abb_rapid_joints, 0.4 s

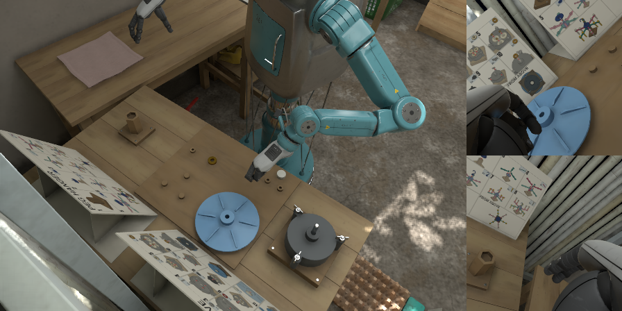R joints 123 44 -110 124 68 -72 84, 475 -158 311, 0 0 -100, 100 0 0, 96, tips 15 -12 123, 21 106 124, 4 106 125. L joints -25 55 18 132 35 -63 44, 375 387 126, 6 -10 -99, -97 -23 -4, 25, tips 16 -19 106, 16 -75 107, 7 -43 74. Torso joints 333. Camera 709 821 973, -28 -51 -81, -88 48 1
T_ROB_R: MoveAbsJ [123.3,44.1,-110.2,123.8,68.3,-72.2,84.4], vmax, fine, tool0;
T_ROB_R: g_MoveTo 96.0;
T_ROB_R: Set_thumb [15.0,-12.0,123.1];
T_ROB_R: Set_index [21.2,105.6,124.3];
T_ROB_R: Set_middle [4.0,106.3,125.3];
T_ROB_L: MoveAbsJ [-25.1,55.0,17.9,132.2,35.3,-63.3,44.3], vmax, fine, tool0;
T_ROB_L: g_MoveTo 24.9;
T_ROB_L: Set_thumb [16.0,-19.1,106.4];
T_ROB_L: Set_index [16.3,-75.0,107.4];
T_ROB_L: Set_middle [6.6,-43.2,74.1];
Set_torso [332.8];

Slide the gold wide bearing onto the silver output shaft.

T_ROB_R: MoveAbsJ [123.2,44.2,-110.2,123.8,68.2,-72.1,84.4], vmax, fine, tool0;
T_ROB_L: MoveAbsJ [-3.6,40.3,-9.2,130.6,11.8,-76.8,57.5], vmax, fine, tool0;
T_ROB_L: g_MoveTo 25.3;
T_ROB_L: Set_thumb [15.6,-18.1,106.8];
T_ROB_L: Set_index [16.1,-75.0,106.9];
T_ROB_L: Set_middle [6.6,-43.2,74.2];
